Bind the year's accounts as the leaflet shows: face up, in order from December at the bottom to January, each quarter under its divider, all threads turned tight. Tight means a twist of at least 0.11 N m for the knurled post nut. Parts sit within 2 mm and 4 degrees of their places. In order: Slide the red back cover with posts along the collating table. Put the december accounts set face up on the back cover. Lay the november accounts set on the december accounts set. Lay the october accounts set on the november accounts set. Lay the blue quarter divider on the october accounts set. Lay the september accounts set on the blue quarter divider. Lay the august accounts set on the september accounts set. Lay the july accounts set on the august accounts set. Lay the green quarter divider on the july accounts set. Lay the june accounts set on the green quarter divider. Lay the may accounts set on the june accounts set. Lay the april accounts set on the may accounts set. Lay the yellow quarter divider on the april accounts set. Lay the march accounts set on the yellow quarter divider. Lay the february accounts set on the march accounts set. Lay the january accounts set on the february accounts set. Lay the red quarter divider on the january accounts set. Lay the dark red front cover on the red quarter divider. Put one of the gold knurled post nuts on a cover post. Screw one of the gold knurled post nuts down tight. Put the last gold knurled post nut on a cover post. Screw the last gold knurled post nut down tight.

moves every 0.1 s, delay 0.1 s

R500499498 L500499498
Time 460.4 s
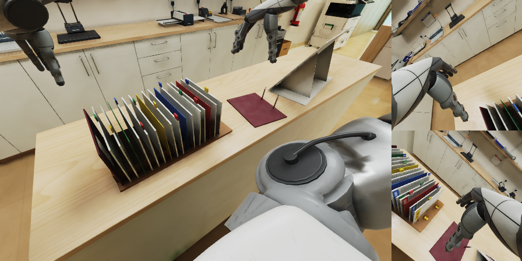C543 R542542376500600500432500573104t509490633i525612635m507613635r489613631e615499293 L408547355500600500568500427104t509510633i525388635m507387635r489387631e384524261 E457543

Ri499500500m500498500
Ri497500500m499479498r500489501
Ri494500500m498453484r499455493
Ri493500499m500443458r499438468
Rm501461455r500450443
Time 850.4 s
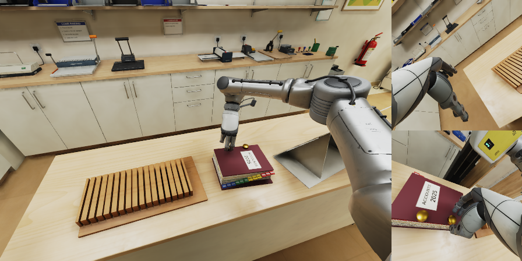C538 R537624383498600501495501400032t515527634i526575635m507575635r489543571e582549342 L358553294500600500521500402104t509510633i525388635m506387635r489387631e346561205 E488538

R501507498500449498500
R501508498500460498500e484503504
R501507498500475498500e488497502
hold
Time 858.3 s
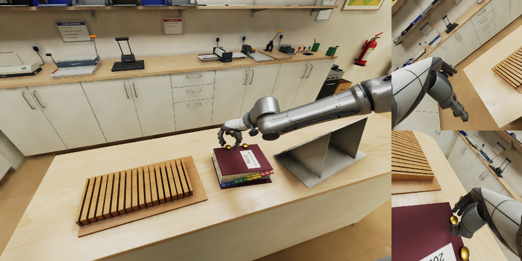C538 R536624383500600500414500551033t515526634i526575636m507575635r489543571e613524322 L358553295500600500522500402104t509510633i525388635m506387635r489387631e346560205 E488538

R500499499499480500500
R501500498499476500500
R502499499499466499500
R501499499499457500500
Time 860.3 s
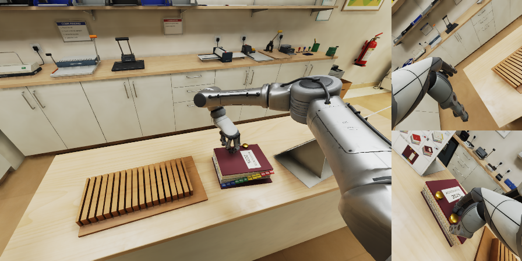C538 R536627383500600500561500421033t515526634i526575636m507575635r489543571e576550344 L358553294500600500521500402104t509510633i525388635m506387635r489387631e346560205 E488538

R502500499500500500500t500502500i500496500m500497500
Rt501506500i500493500m500494500
Rt501509500m500491500
Rt501505500i500494499m500495500
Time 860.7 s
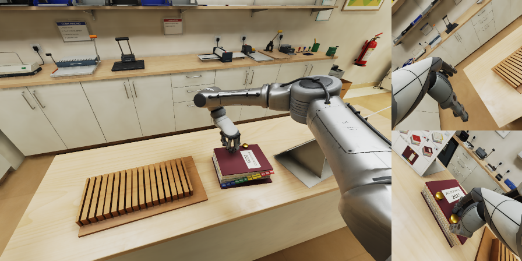C538 R536627383500600500561500421021t515532634i526570636m507568635r489543571e576550344 L358553294500600500521500402104t509510633i525388635m506387635r489387631e346560205 E488538

Rt500498500i500494499m500496500
Rt500505499i499496499m500498499
Rt501513496i498493498m500495497r500500497
Rt502519494i498490497m499493496
R501500500500505500500t501517494r500500497
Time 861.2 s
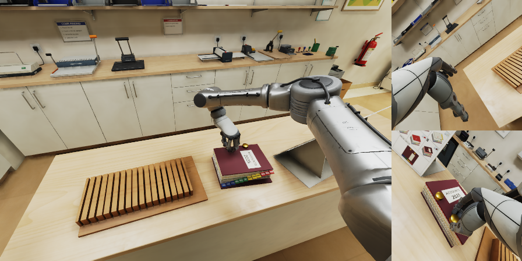C538 R536627383500600500561500421017t516533634i526568635m507566634r489543568e576550344 L358553294500600500521500402104t509510633i525388635m506387635r489387631e346560205 E488538

R501500499500516500500t501518495i498489497m500493498r500500497
R501500499501530501500t501517495r500500497
R501500499501543501500t501517495i498489497r500500497e508502498
R501500499500551501500t501517495m500493497r500501497
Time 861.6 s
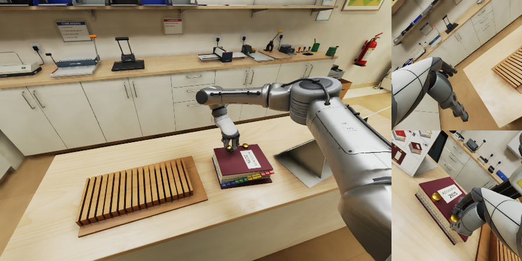C538 R536627383500600500535500406017t516534634i526568635m507565635r489543565e578551344 L358553294500600500521500402104t509510633i525388635m506387635r489387631e346560205 E488538

R501500499500554501500t501518494r500501497
R501500499500555501500t501518494i498490497e532499490
R501500499500554501500t501518494r500501498
R501500499501554501500t501519494e541491484
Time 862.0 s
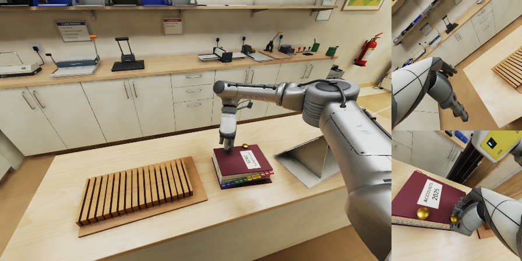C538 R536627383501600500460500408017t516533634i526567635m507565634r489545562e590549340 L358553294500600500521500402104t509510633i525388635m506387635r489387631e346560205 E488538

R501500498501553501500t501519494r500501499
R501500498501553501500t501519494i498491497r500501499e542485477
R501500498501551501500t501519494
R501500498501549501500t501519494m499495498e530478478
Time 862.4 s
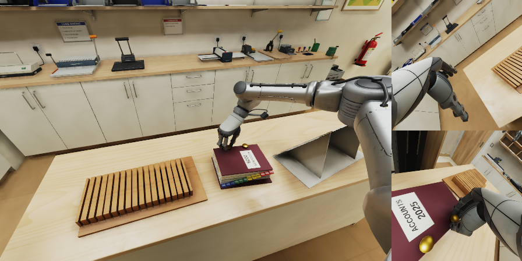C538 R536627383502600499408501461016t516533634i526566635m507564634r489546560e607543331 L358553294500600500521500402104t509510633i525388635m506387635r489387631e346560205 E488538

R501500498501546501500t501519494
R501500498502540501500t501519494e510470487
R500500498502532501500t501519494
R500501498501526501500t500519494e486462499
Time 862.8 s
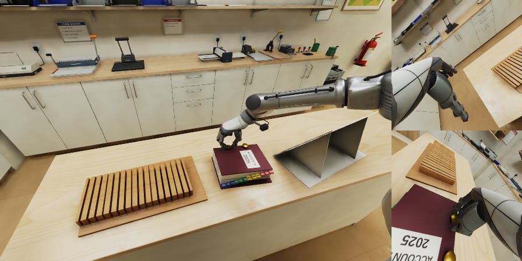C538 R536627384501600500404501527016t516533634i526566635m506565634r489546560e612531325 L358553295500600500521500402104t509510633i525388635m506387635r489387631e346560205 E488538

R501500499501522500500t500519494e480463502
R500500498501517500500t500519494e489480501
R499500497500513501500t500519494
R499500497500512501500t500519494e519522494
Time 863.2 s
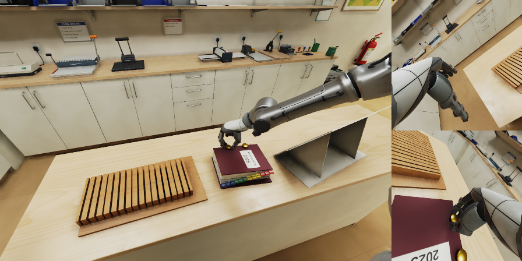C538 R536627384501600500413501549016t516533634i526566635m506565634r489546560e610523324 L358553295500600500521500402104t509510633i525388635m506387635r489387631e346560205 E488538

R500500497501513500500t500519494
R500500497501515500500t500519494
R500500498501522500500t500519494
R500500498500530500500t500519494
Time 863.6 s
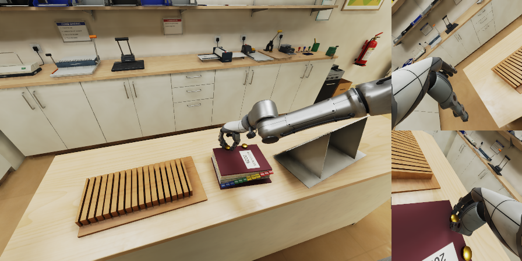C538 R536627383500600499425501566016t516533634i526566635m506565634r489546560e618534321 L358553294500600500521500402104t509510633i525388635m506387635r489387631e346560205 E488538

R500500499501535500500t500519494
R500500499501538500500t499519494e496519507
R500500499501541500500t499519494
R500500499500545499500t499519494
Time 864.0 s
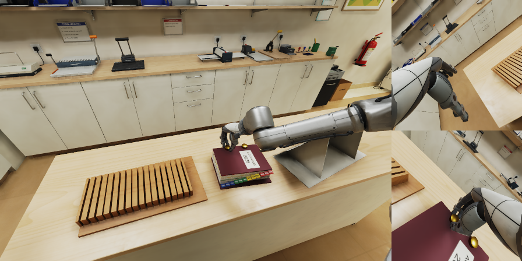C538 R536628383499600499475500597016t516533634i526567635m506565634r489546560e618543323 L358553295500600500521500402104t509510633i525388635m506387635r489387631e346560205 E488538

R500500499500548499500t499518494e470511524
R500500500500550499500t499518494
R500500500501552499500t499519494e458507528
R500500500500553498500t499519494
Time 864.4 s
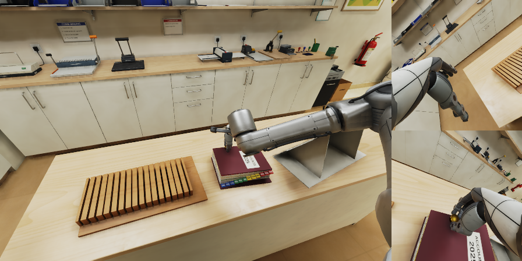C538 R536627383498600499535501594016t516533634i526567635m506565634r489546560e606547332 L358553295500600500522500402104t509510633i525388635m506387635r489387631e346560205 E488538

R500500500500554498500t499519493
R500500500499552498500t499519493e455506521
R500499500499544498500t499519493
R501499499499532498500t498519494
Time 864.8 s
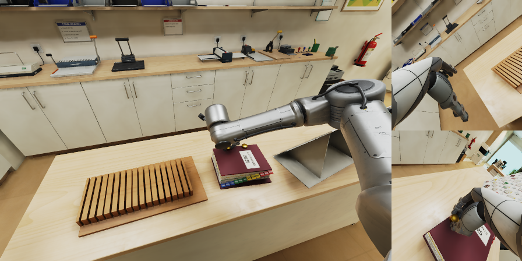C538 R536627383499600500592501539016t516534633i527566635m506566635r489546560e590549340 L358553295500600500522500402104t509510633i525388635m506387635r489387631e346560205 E488538

R502499498500517499500t498518494
R502499498500506499500t498517495m501493498
Rt498517495
Rt498517495
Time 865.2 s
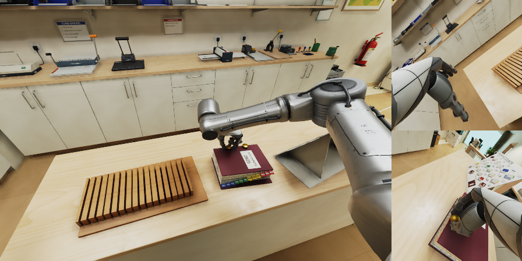C538 R536627383500600501597500525016t516534633i527565635m506567635r489546560e588550341 L359553294500600500521500402104t509510633i525388635m506387635r489387631e346560205 E488538

Rt498512496i498495498m500494498
R503499498t499503499i499498499m500498499
R503498498499498500500t500499500i500501500m500501500e499495500
R501494498499488500500
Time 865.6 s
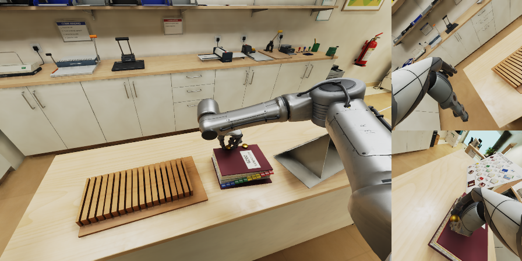C538 R536627383500600500597500526018t516532634i527566635m506568635r489546560e588549341 L358553294500600500521500402104t509510633i525388635m506387635r489387631e346560205 E488538

R500490498500476499500t500500499i500502500
R501490498500461500500m500501500
R502493498500450500500t499497500i500504500m500503500r500500501e534489484
R502496498500445501500t499494501i499508500m500506500r500498505e540490479
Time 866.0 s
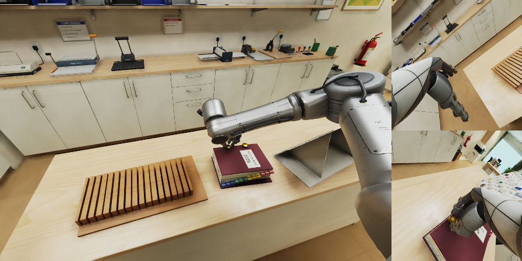C538 R536623383501600500572500570021t516532633i528568635m506570635r489546560e597544336 L358552294500600500521500402104t509510633i525388635m506387635r489387631e346560205 E488538

R502499498500444501500r500499506e543492475
R502501498500444501500i499504500m501503500r500499506
R502499499500446501500r500499506
R502499499500449501500e533492474
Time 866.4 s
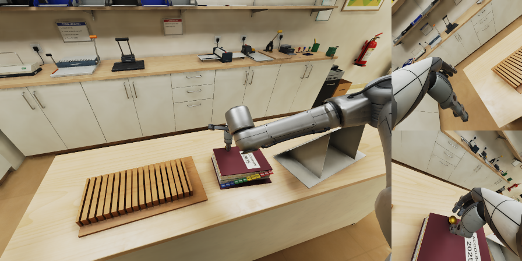C538 R536624383502600499501501600032t515527634i526575635m507575635r489544568e613542326 L358553294500600500521500402104t509510633i525388635m506387635r489387631e346561205 E488538

R502499499500451502500i499500500r500499503
R502499499500454502500
R502499500500457502500e503481493
R501499500500462502500
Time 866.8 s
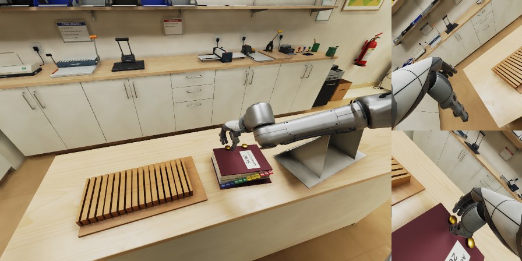C538 R536624383501600500434501575032t515527634i525575635m507575635r489543571e619536320 L358553295500600500521500402104t509510633i525388635m506387635r489387631e346561205 E488538

R500498500500466502500
R501498500500471501500e472462511
R502497502500477500500e477475510
R501498501500480500500
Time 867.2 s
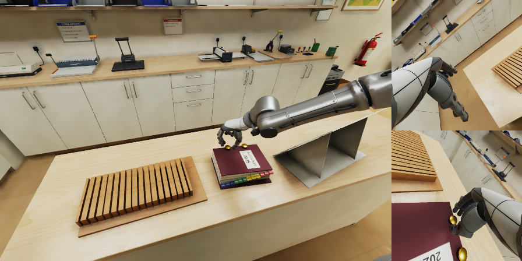C538 R537624383500600500412500547032t515526634i525575635m507575635r489543571e612524322 L358553295500600500522500402104t509510633i525388635m506387635r489387631e346560205 E488538

R499499498500480500500
R501500499499474499500
R501499499499464499500
R500499499499455500500
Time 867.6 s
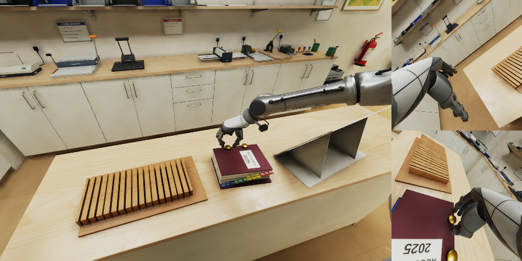C538 R536624383501600501400501502032t515526634i525575635m507575635r489543571e613534325 L358553295500600500521500402104t509510633i525388635m506387635r489387631e346560205 E488538

R500499499499451501500
R499499500498448500500e464527527
R499499499498446499500
R499499499499444499500e450517528
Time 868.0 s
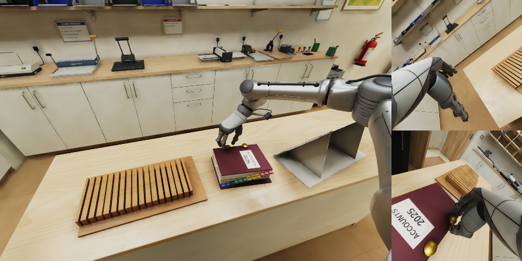C538 R536623383499600501419500441032t515526634i525575635m507575635r489543571e602546334 L358553294500600500522500402104t509510633i525388635m506387635r489387631e346560205 E488538

R500500499499444499500
R500499500499444499500e446505522
R500500499500443498500
R500500499501443498500e459502514
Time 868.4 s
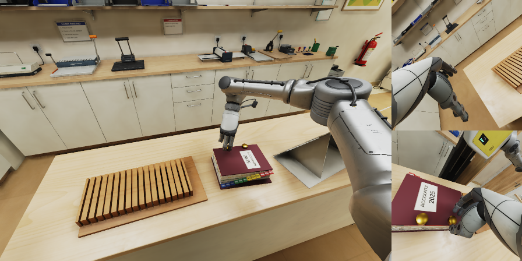C538 R536624383498600500498500400032t515526634i525575635m507575635r489543571e584549342 L358553294500600500522500402104t509510633i525388635m506387635r489387631e346560205 E488538

R500505499500444498500
R501507499500451498500
R501509499501462498500e485503504
R501506499501476498500
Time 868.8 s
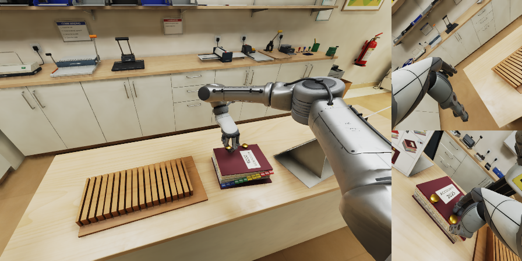C538 R536626383499600499554500416032t515526634i525575635m507575635r489543571e577550344 L358553294500600500521500402104t509510633i525388635m506387635r489387631e346560205 E488538

hold
hold
hold
Ri500500501
Rt500501500m500498500
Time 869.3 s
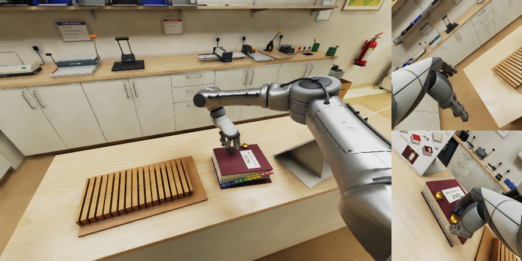C538 R536627383500600500561500421032t515527634i525575635m507575635r489543571e575550344 L358553294500600500521500402104t509510633i525388635m506387635r489387631e346560205 E488538

Rt501505500i500496500m500495500
Rt501508500i500494500m500492500
Rt501504500m500495500
Rt500503500i500494500m500495500
Rt500499500i500496500m500499500
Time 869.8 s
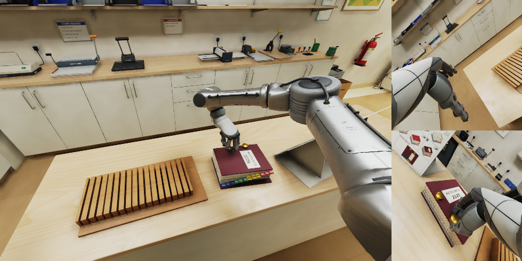C538 R536627383500600500561500421022t515531634i525570636m507568635r489543571e575550344 L358553294500600500521500402104t509510633i525388635m506387635r489387631e346560205 E488538

Rt501507498i500496498m500496498r500500499
R501501500t501515496i499494498m499493497r500500497
R501501500500502500500t502520494i499492497m499491496
R501500500500513500500t502519494r500500497
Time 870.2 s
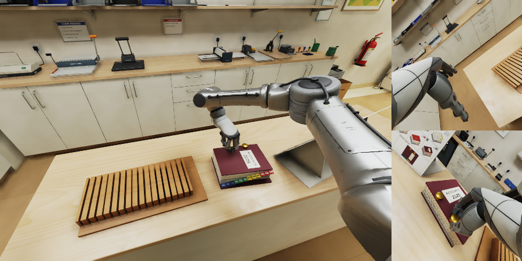C538 R536627383500600500561500421018t516533634i525568635m507567635r489543569e575550344 L358553294500600500521500402104t509510633i525388635m506387635r489387631e346560205 E488538

R502500499501525501500t501519494i499491497m500490496r500500497
R502500499501539501500t501518494r500500497
R502500499500549500500t501518494r500500497e512503498
R501500499500554501500t501518494i498492498r500501497
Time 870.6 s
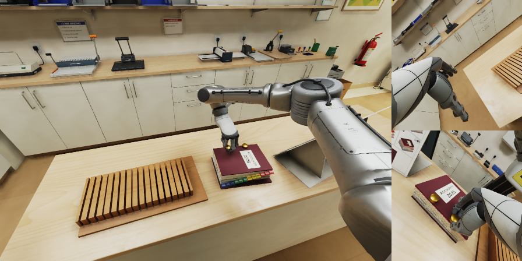C538 R536627383500600500523500403017t516534634i526567635m507567635r489543565e579551343 L358553294500600500521500402104t509510633i525388635m506387635r489387631e346560205 E488538

R501500499500554501500t501519494r500501497e529497491 Le500497500
R502500499500554501500t501518494
R501500499500555501500t501519494r500501498e541492483
R501500499501554501500t501519494
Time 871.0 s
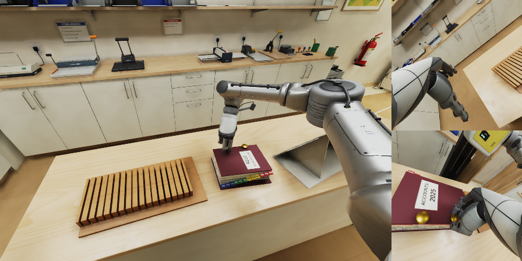C538 R536628383501600500448501414017t516533634i526567635m507567635r489544562e593550338 L358554294500600500521500402104t509510633i525388635m506387635r489387631e346561205 E488538

R501500499501553501500t501519494r500501499
R501500499500551501500t501519494r500502499e538482476
R501500499501550502500t501519494
R500500499501547501500t501519494
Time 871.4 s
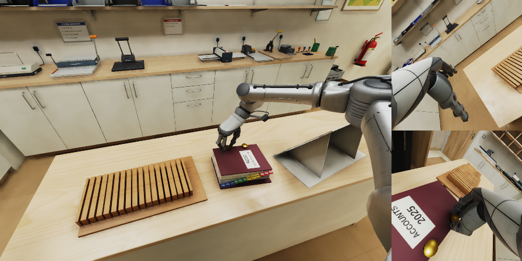C538 R536627384501600500402501481017t516533634i526567635m507567635r489547560e608542330 L358553295500600500521500402104t509510633i525388635m506387635r489387631e346560205 E488538

R501501499501543501500t501519494i498493498e514472485
R500501499501535501500t501519494
R500501499501529501500t501519494e490462497
R501500501502525500500t501519494e481460501
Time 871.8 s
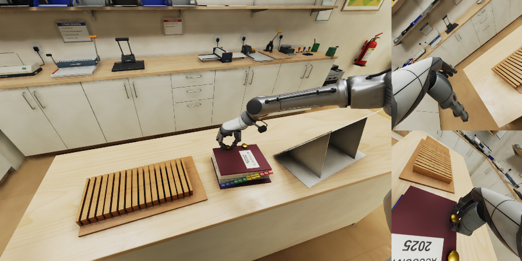C538 R536627384501600499404501529017t516533634i525566635m507567635r489547560e611528325 L358553295500600500521500402104t509510633i525388635m506387635r489387631e346560205 E488538

R500500499501519500500t501519494
R499501497500514501500t501520494
R500501497500512501500t501520493i499494498
R502500497501513501500t501520493
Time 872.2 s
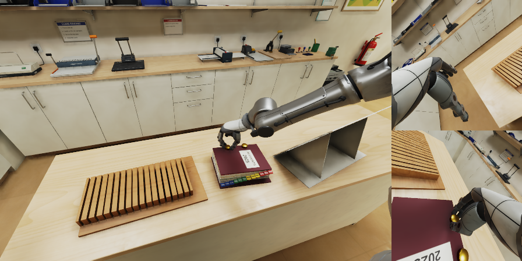C538 R536627383501600499415501553017t516533634i525566635m507567635r489547560e612525324 L358553295500600500521500402104t509510633i525388635m506387635r489387631e346560205 E488538

R501501498501515500500t501519493
R501501498500522500500t501519494i499493498
R501500499500530500500t501519494
R501500499501536500500t501519494
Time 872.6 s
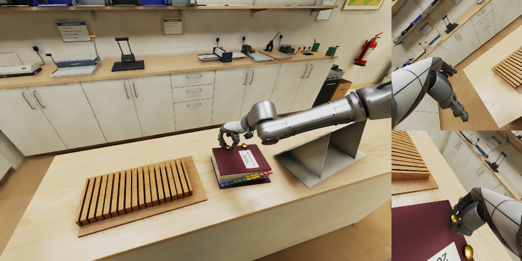C538 R536627383500600499432501573017t516534634i526567635m507567635r489547560e619538321 L358553294500600500521500402104t509510633i525388635m506387635r489387631e346560205 E488538

R501500499501539500500t501519494e498520506
R500500499501542500500t501519494
R500500499500545499500t501519494e479513519
R500500500500548499500t501519494e471509524
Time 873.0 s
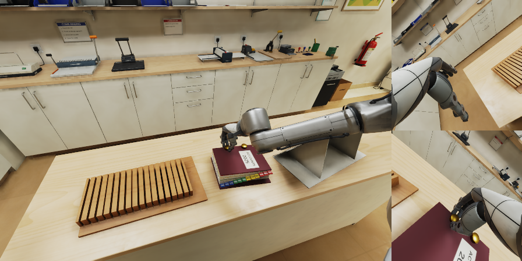C538 R535628383499600500482500598017t516534634i526567635m507567635r489547560e616545325 L358553295500600500521500402104t509510633i525388635m506387635r489387631e346561205 E488538

R500500500500550499500t501518494
R501500500500552499500t501519494
R501500500500553498500t501519494e457511526
R501500500500554498500t501519494
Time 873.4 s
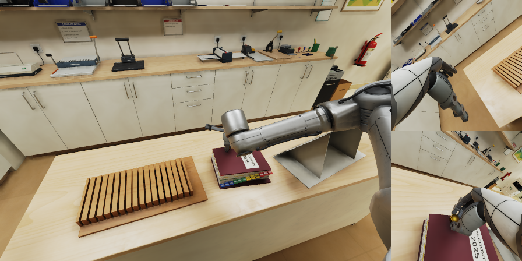C538 R536628383498600500552501586017t516533634i526567635m507567635r489547560e602549335 L358553295500600500521500402104t509510633i525388635m506387635r489387631e346560205 E488538

R501500500499552498500t501519494e457509521
R501500500499544498500t501519494 Le500499503
R502500499499533498500t501520493i498494498
R502500498500518499500t501519494
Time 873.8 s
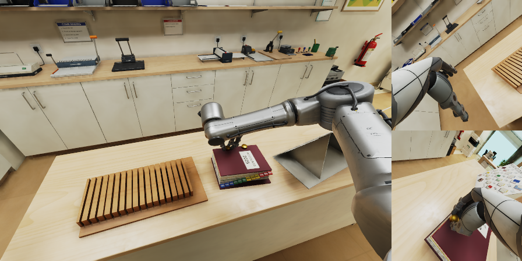C538 R536628383499600500594501534017t516533634i526566635m507567635r489547560e589553340 L358554295500600500521500402104t509510633i525388635m506387635r489387631e346562206 E488538

Rt501519494e491492503 Le500497501
Rt501519494
Rt500519494
Rt500519494
